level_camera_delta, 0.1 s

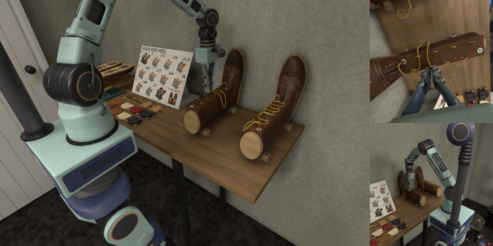R 76 374 861, 0 100 1, -66 1 -75, 6. Base. Camera 534, -4 54 84, 100 8 0

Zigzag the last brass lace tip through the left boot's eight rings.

R495498504500500500494 B500500500
